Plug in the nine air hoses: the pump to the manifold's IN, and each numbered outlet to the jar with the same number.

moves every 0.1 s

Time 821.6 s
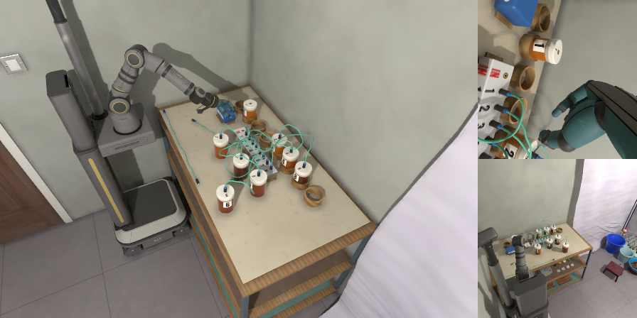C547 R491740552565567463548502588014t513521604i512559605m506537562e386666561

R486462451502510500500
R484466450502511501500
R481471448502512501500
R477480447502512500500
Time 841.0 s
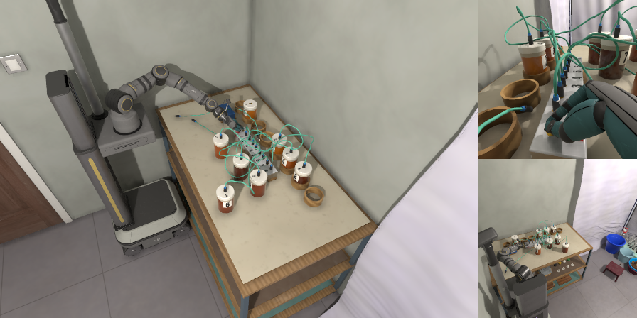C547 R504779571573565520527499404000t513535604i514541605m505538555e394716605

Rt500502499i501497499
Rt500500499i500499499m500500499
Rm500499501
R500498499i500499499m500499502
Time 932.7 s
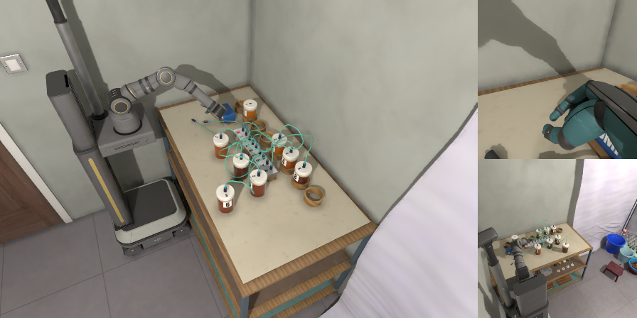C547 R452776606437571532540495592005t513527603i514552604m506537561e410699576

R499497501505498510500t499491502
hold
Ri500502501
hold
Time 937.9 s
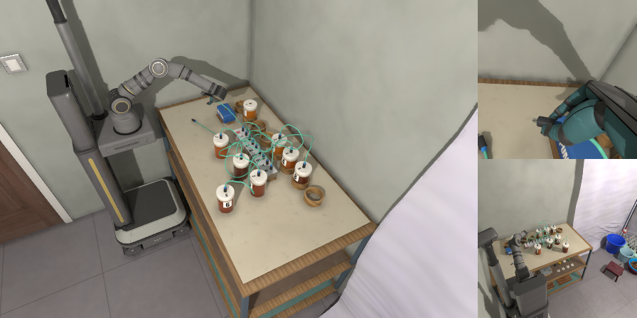C547 R460756602460591515522494597002t514529604i513549606m506538553e404688576

R525497501495505480500t501512496i502487495
R526499501495505480500
R526501501494505480500t501514495i503486495
R526501501494505479500t501517494i503483493
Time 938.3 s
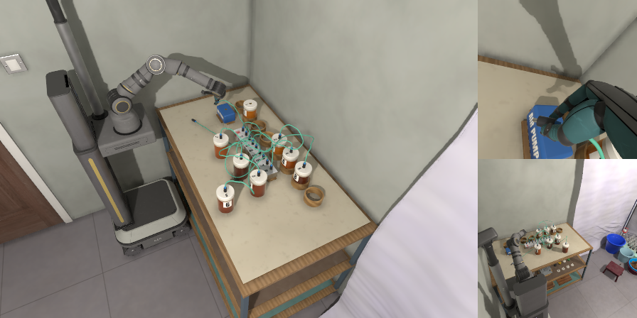C547 R470757602484598510527495596003t515529605i514549606m506538553e401685578

R525501501494505479500t501513496i502487495
R525500501494505479500t501515495i502484494
R525501502493505480500t501518494i503482493
R524501503493506480500t502521492i504480492
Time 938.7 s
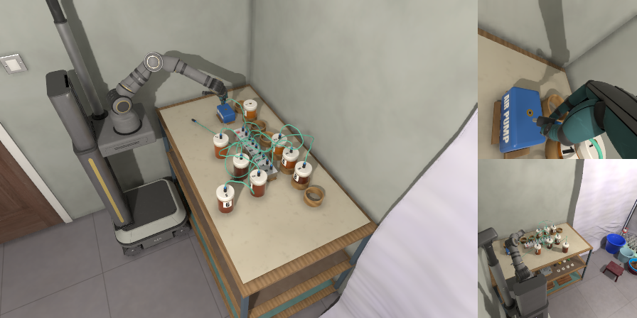C547 R479757602508600503531494595003t515529605i513549606m506538553e398683580

R520504505493505480500t502523491i504478490
R514505508493505480500t502525489i505475488
R505508513493505480500t502526488i505474487
R497511518493505480500t502525488
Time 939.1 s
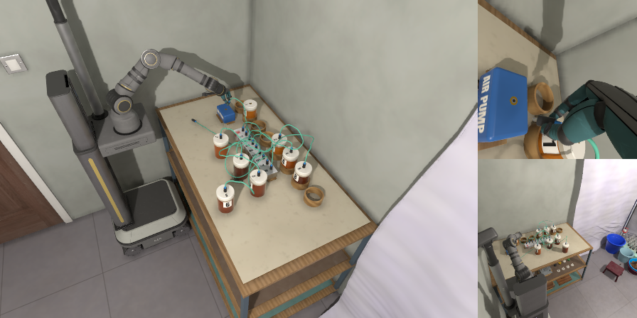C547 R484759605532595494536494593002t515529605i513549606m506538553e394680583

R491513521492505480500t501522490i504477489
R488515522492505482500t501520492i504479490
R488514519492505484500t501517494i503481492
R489512516493504487500t501515495i503484494
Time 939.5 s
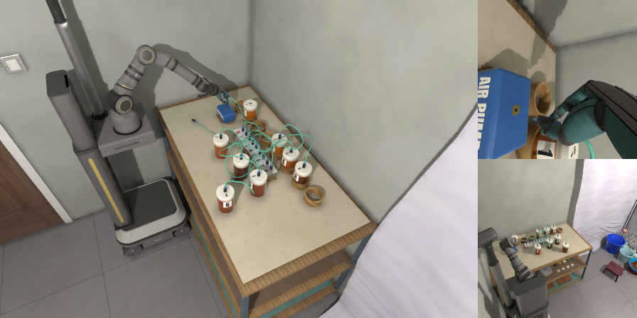C547 R481764612550585483540494592002t516529605i514549606m506538553e388677587

R492509511495503490500t500512496i502487495
R495505508497502493500
hold
hold
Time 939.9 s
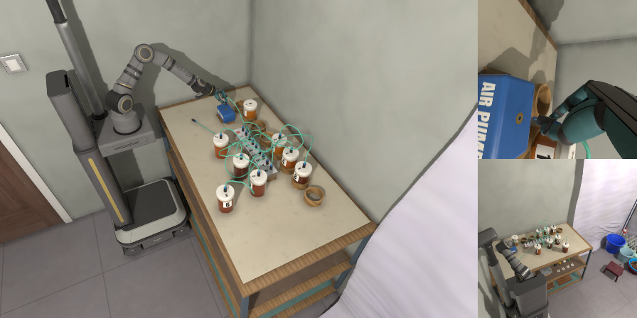C547 R479766615556580479542495591003t516529605i513549606m506538553e383679594

hold
hold
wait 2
R500501500498500498500
R500502500497500497500
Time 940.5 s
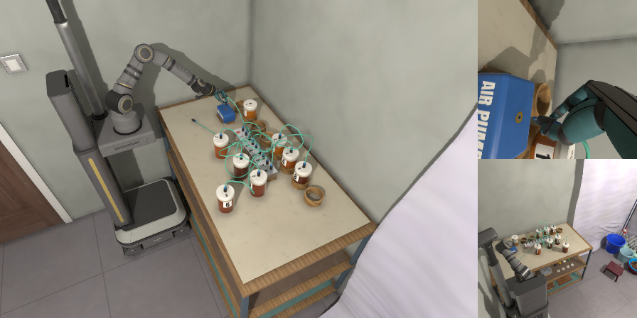C547 R480766615557579478542495591003t516529605i513549606m506538553e383679594

R499505501495500496500
R499506500494500495500
R499508501494500495500
R499508501495500496500
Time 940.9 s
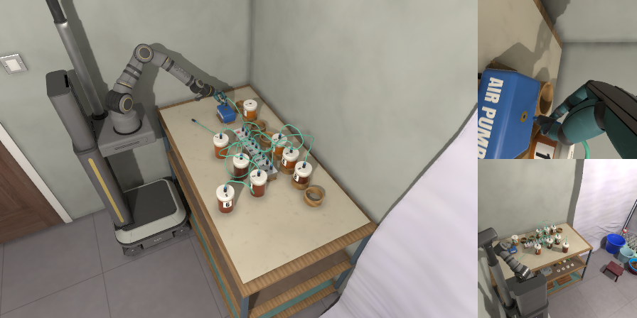C547 R479768615561574473541499591003t516529605i513549606m506538553e380683599

R500508500496501497500
R500507500
R500507499
R500506500
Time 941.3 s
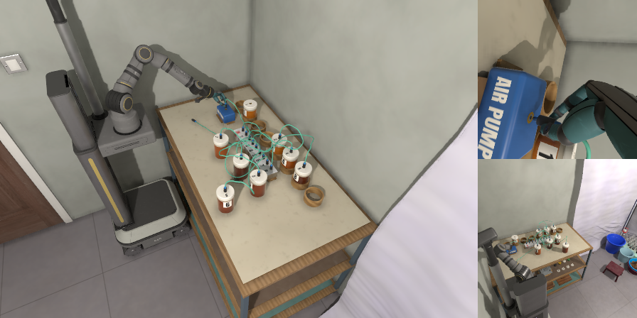C547 R479771615563572471542501591003t516529605i513549606m506538553e379686603

R500505499
R501504500
R500504499
hold
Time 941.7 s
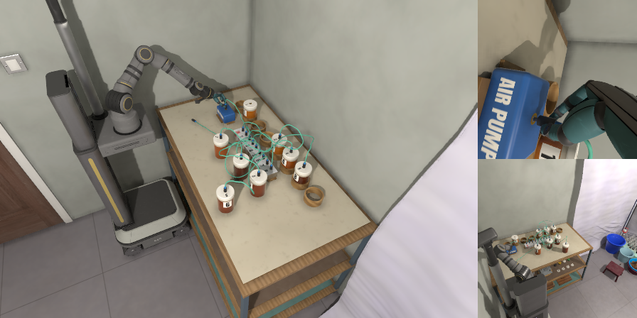C547 R479772615563572471542500591003t515529605i513549606m506538553e379687603

R500503499t501516494i503485494
Rt501518493i503482493
Rt502520492i504480491
Rt502522491i505477490
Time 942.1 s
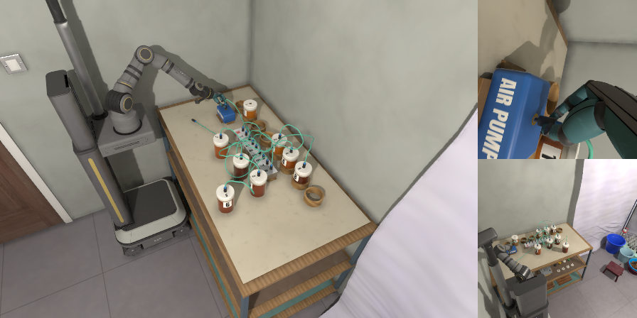C547 R479772615563572471542500591002t515529604i513549606m506538553e379688604

Rt502524489i505475488
Rt502525488i505474487
hold
R501502498
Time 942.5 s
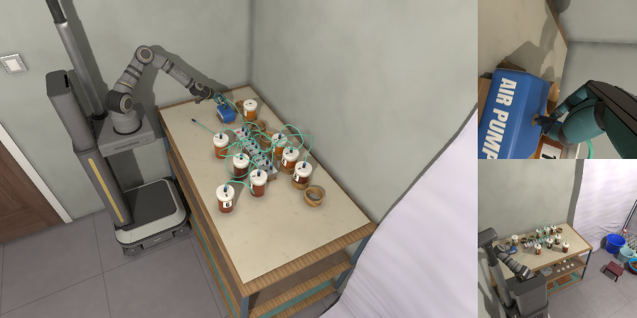C547 R479772615563572471542500591002t515530604i513549606m506538553e379688604

R501503498
R501504498
R501505498
R501505498
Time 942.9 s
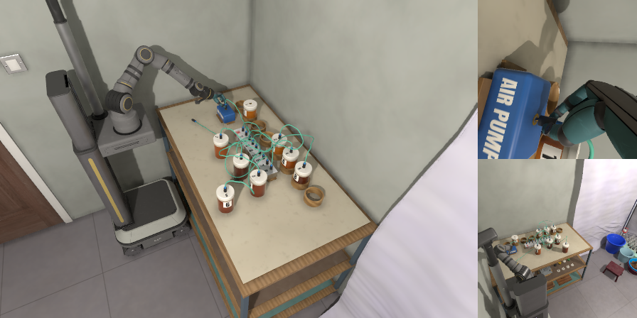C547 R479772615563572471542500591002t514530604i513549606m506538553e379688604

hold
hold
hold
R500506498t504525489
R500509497t504526488i505473486
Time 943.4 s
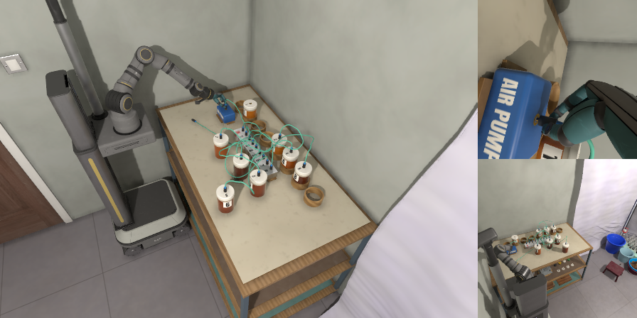C547 R479773615563572471542500591002t514530604i513549606m506538553e380688604

R500511497
R501512497
R501512497
hold
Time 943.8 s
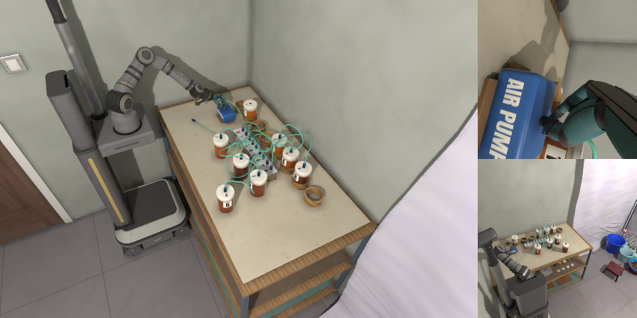C547 R479775615563572471542500591001t513530604i513550606m506538553e380690605

R501505498
R501502498
R501499498
R501498498
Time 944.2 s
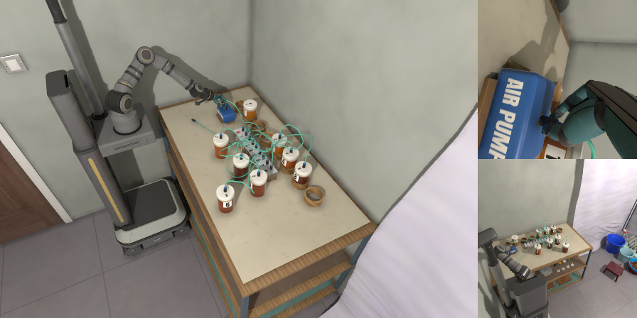C547 R479774615563572471542500591001t514530604i513550606m506538553e380689605

R501498498
hold
Rt504519492i504479491
Rt503516494i502483493
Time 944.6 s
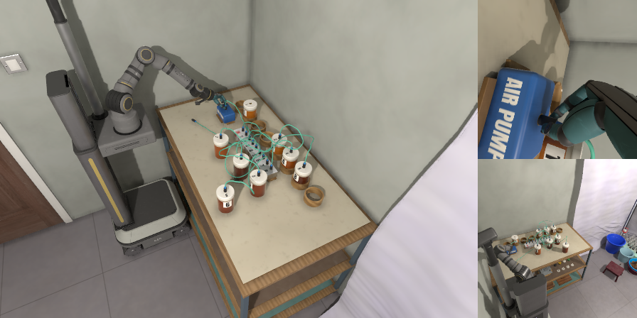C547 R479774615563572471542501591002t515530604i513550606m506538553e380689604

Rt504518493i504480492
Rt503522491i505476489
Rt504525489i506474487
R500499499t502520492i504479491
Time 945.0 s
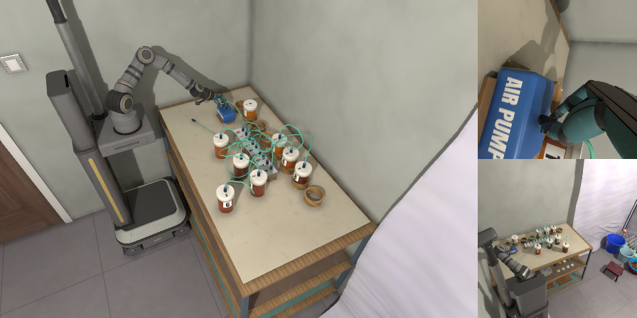C547 R479774615563572471542501591002t516530604i513550606m506538553e380689604

R501500499t501507498i501493498
R501501500t500499500i500501500
R501502500t500498500i500501500
R500501501t500498500i499502500
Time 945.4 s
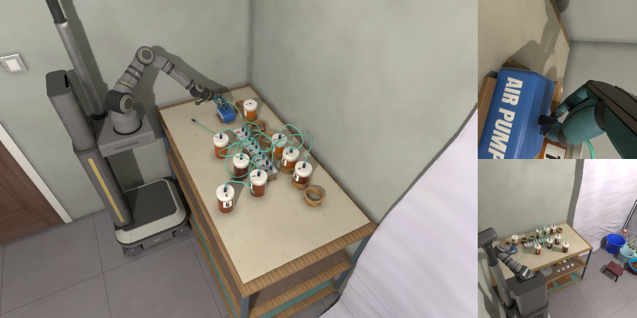C547 R479774615563572471542501591005t515527604i513552606m506538553e380689604

R497499502t500498500i499502500
R493495503t500495500i500506500m500500501
R488488505t499492499i500507499m500500502
R484481506t498494500i500505499m500499506
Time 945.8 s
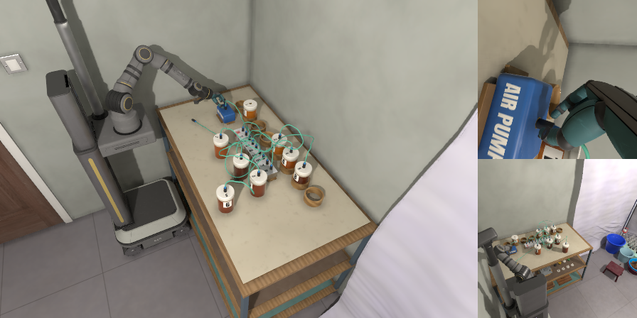C547 R476772616563572471542501591013t515522604i513557606m506538554e378688604

R480470507t498497500m500497505
R477461505m500499506
R479451500m499500505
R482447494
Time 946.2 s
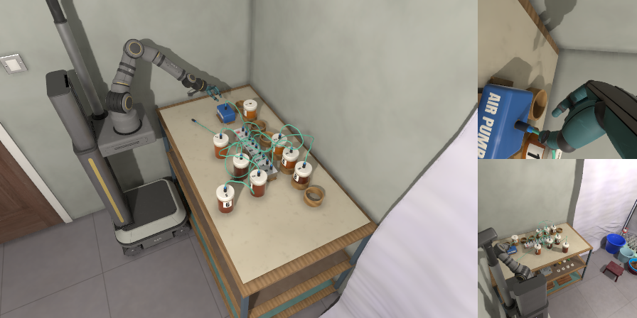C547 R469758618563572471542500591015t513520604i513559605m505536561e370677599

R486450492500500500500
R490459492t499500500i500499500
R494474495
hold
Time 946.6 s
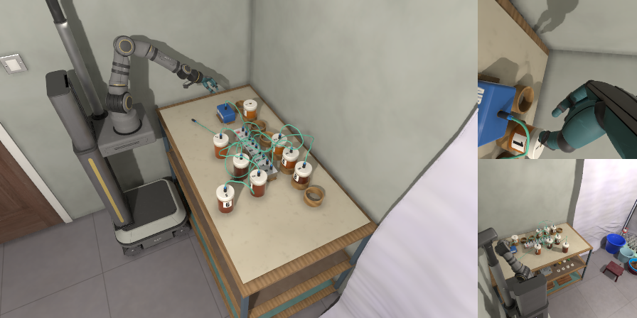C547 R465745615563572471542500591015t513520604i513559605m505536562e365666587

hold
hold
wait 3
R503503499503500501500e503502504
R506510499508499503500e509505506
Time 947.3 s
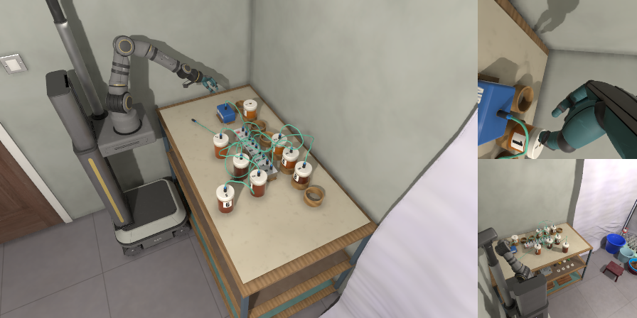C547 R465745615563572471542500591015t513520604i513558605m505536562e365665586

R508520498515499506500e518509508
R506531496522498513500e527513507
R499542493528498521500e536517505
R486551489533498532500e543520500
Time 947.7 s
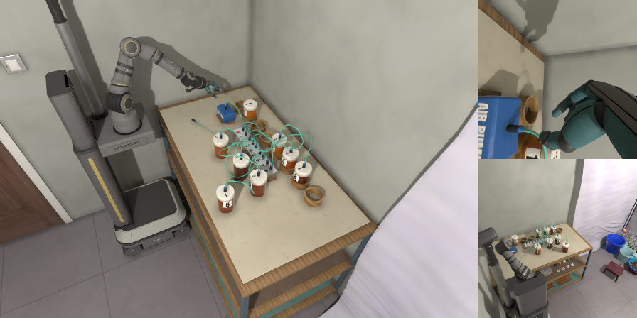C547 R467755615553584490541485590015t513520604i513558605m505536562e373669589

R470556483535500543500e549523494
R454552478536501553500e551524487
R444542474535503559500
R440528474532504561500
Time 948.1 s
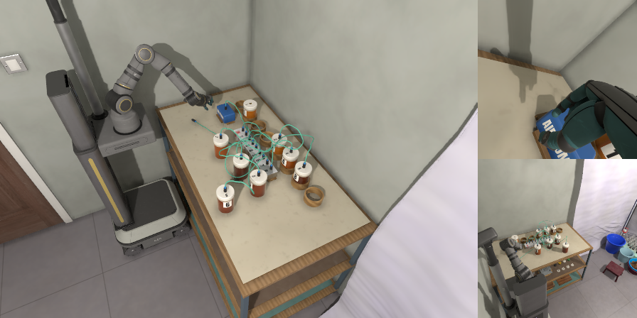C547 R452773610501596528554476581015t512520604i513558605m505536562e389677586

R445515475527505556500
R455504479521504547500
R469499485514502533500e519512482
R484498492508501519500
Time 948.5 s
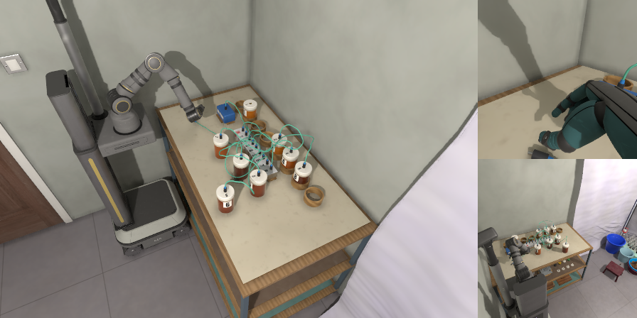C547 R434776603453571553568491572015t512520604i513558605m505536562e400683579

R494498497
R499499499
hold
hold
R501512500500496500500
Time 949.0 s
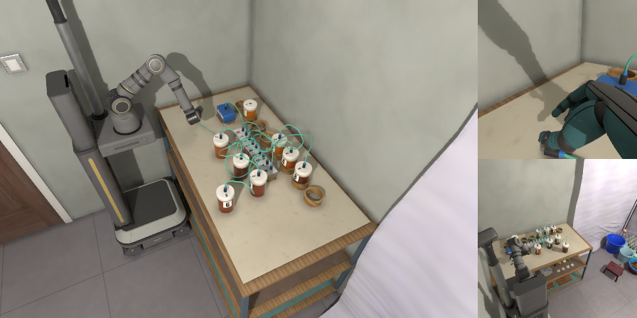C547 R432775603448565555569494572015t512520604i513558605m505536562e401684577

R502524500500493500500
R502535500500492500500
R503537499500493500500
R501531499
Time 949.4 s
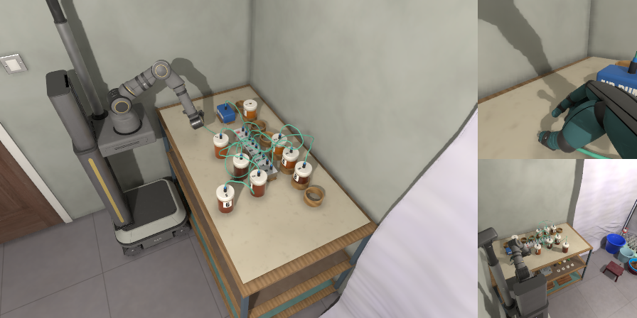C547 R433785602444565551563494577015t512520604i513558605m505536562e406693578

R501523500
R500515500
R500510500
R500506500500499500500
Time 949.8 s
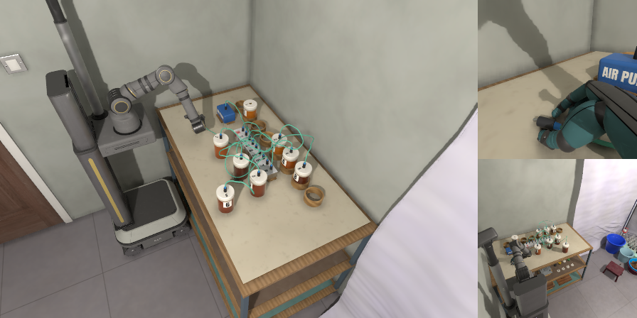C547 R433791602443565550562494578014t515521604i513558605m505536562e409698577

Rt497502500i500498500
Rt497503500i500496500
R498504501
Rt496504500i500495500
Rt496505500i500494500
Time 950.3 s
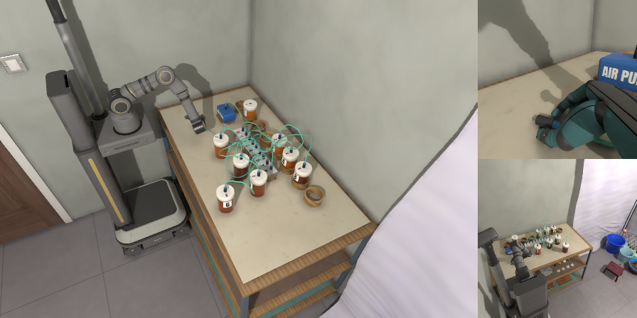C547 R433791602443565550561494579013t517521605i513558606m505536562e409699577

hold
R498504502t496506499i500492499
Rt496507499i500491499
R498504502499500500500i500491499
Ri501491499
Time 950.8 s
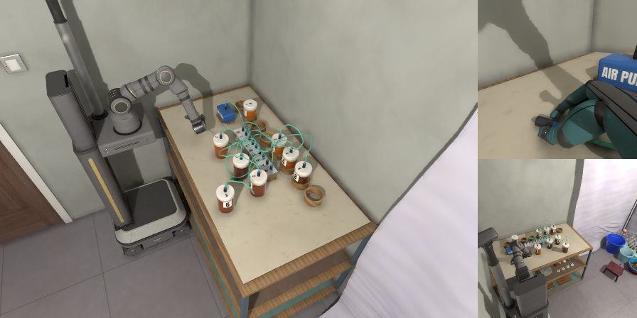C547 R434791602443565550561493579008t516525605i513555607m505536562e409699577

Rt497505500i501490499
Ri501489499
Rt497505500i501489498
Rt497506500
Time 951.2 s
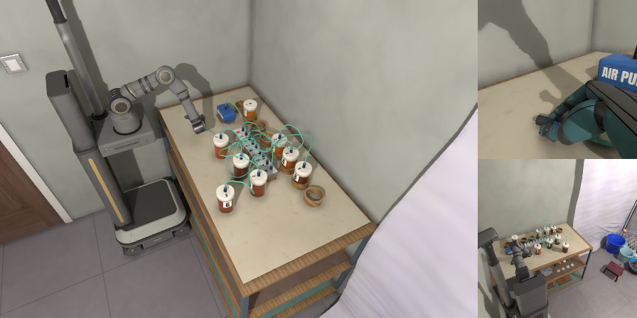C547 R433791602443565550561493579004t516528605i514551607m505537562e409699577

Rt497507498i501487497
Rt498516494i503479492m500500498
Rt499524488i505470486m501500497
Rt500527487i506469484
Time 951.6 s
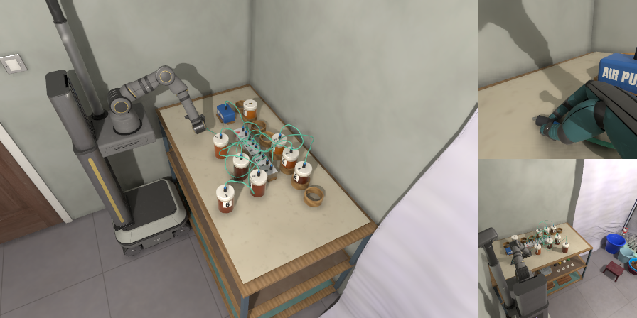C547 R433791602443565550561493579002t515529605i513549607m505537561e409699577

Ri506468484m500500497
Rm500500497
R497505500
hold
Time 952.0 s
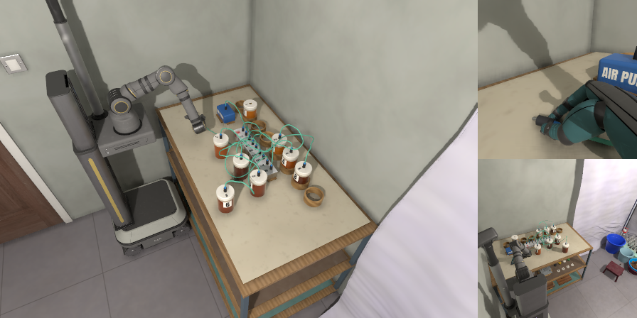C547 R433791602443565550561493579001t516530604i514549607m505537557e409699577

Rm500500497
hold
hold
Rm500501498
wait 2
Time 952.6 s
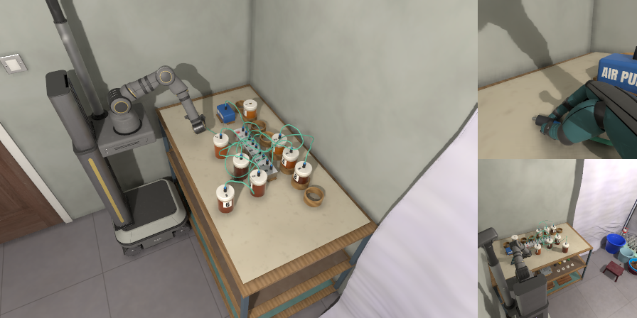C547 R433791602443565550561493579001t516530604i514549607m505538553e409699577

R498498501498500500500
R500490502497500499500
R503476504496500497500
R508461506495501494500t500523490i505471486
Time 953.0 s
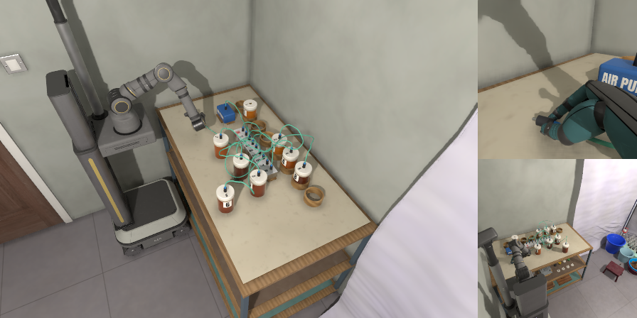C547 R434787603445568548561494579001t515530605i513549607m505538553e407696578

R513449509492501491500t500520492i504474489m500500499
R517443512490502488500t500522490i505472487e461451508
R520440514488502486500t501525489i506470485
R522440514488502485500t501527488i506469484
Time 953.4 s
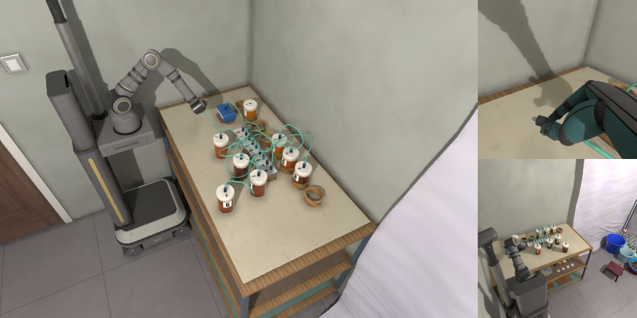C547 R440768607457581540562495578002t515529605i513548607m505538552e395679580

R527444514488501485500t501526488i506469485
R533450512488500484500t500524490i505472487
R542460510489498482500t500517494i504480492
R549469507490496481500t499513496i503483494
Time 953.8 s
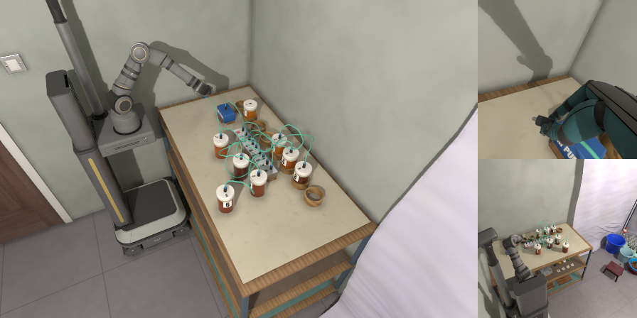C547 R452752611474592528561493579002t515528605i513548607m505538552e385670580

R553477505490495481500t499514495
R555481505491495480500t500518494i504481493
R555482504492496480500t500521492i503478491
R556483504492496479500t501523491i505476490
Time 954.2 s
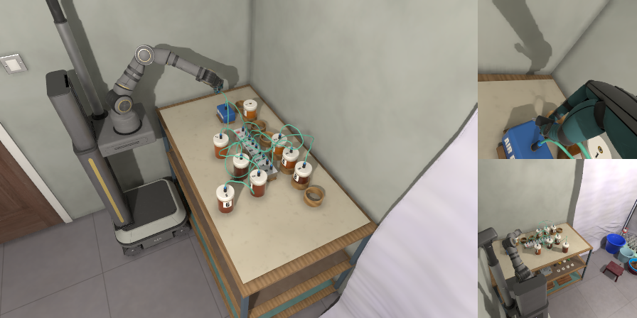C547 R472745612495598517554489584003t515528605i513548607m505538552e389674582

R556483503492496479500t501525489i505473488
R556484504493496479500t502527488i506471486
R556484503493496479500t502528487i506470485
R554487502493498479500
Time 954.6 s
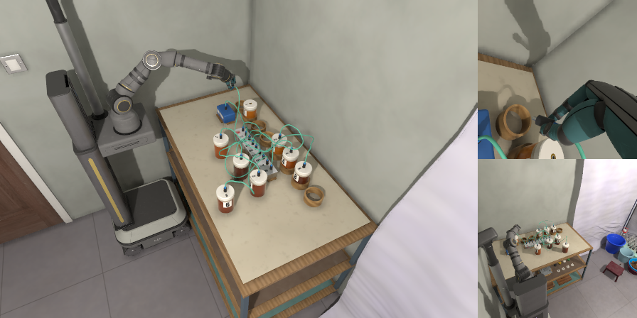C547 R492739614518598508546485587002t516528605i513548607m505538552e396682583

R548493500491501480500t501527488
R539501499490506482500
R529509497488510485500
R521515496487512487500
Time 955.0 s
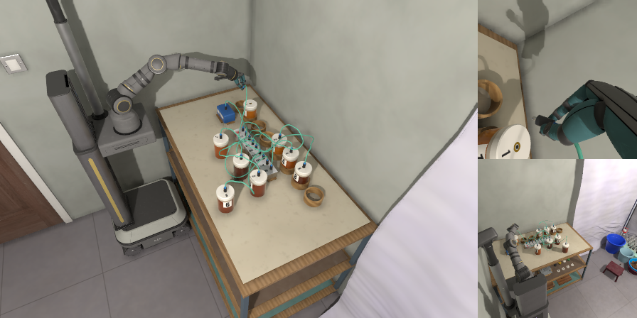C547 R506739613537593494549486586002t516528605i513548607m505538552e401689585

R516518494486513488500
R515519493486514489500
R514519494486514490500
R514518494486513491500
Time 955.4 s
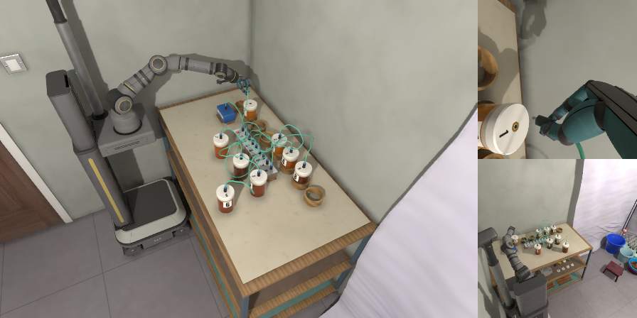C547 R511745610546584472561493579002t516528605i513548607m505538552e399694591

R513516495487511492500
R511513496488509494500
R508510497491507496500
R506507498494505497500t499521492i504477490
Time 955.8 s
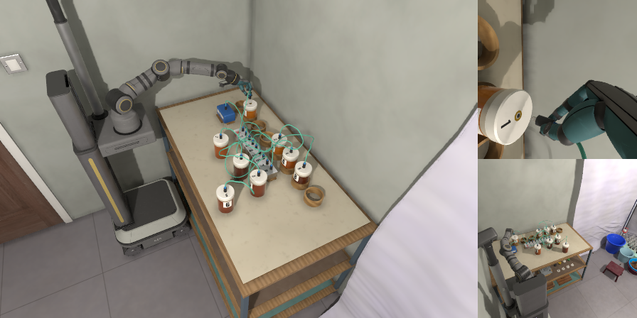C547 R515749609547577456569499573002t516528605i513548607m505538552e399704596

Rt499514495i503484494
hold
R500500499499500500500t499515495
hold
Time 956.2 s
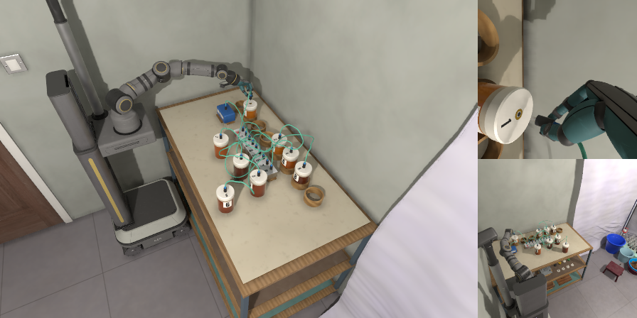C547 R516750608548575454570499572003t515528605i514549607m505538552e400706597

hold
hold
hold
hold
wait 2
